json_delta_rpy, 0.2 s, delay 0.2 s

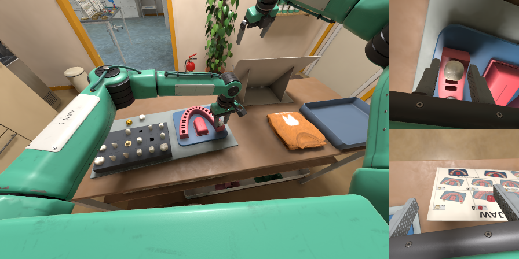R 821 -309 341, 42 -4 -91, 23 -96 15, 110. L 541 -158 72, 0 -1 -100, -31 95 -1, 41. Base. Camera 132 -7 547, 62 -4 -78, -6 -100 0

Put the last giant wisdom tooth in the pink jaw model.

{"right": {"position": {"x": -0.2, "y": -0.5, "z": 0.0}}, "left": {"position": {"x": -4.1, "y": 24.7, "z": 18.5}, "rotation": {"roll": 0.2, "pitch": 0.2, "yaw": 4.0}}}
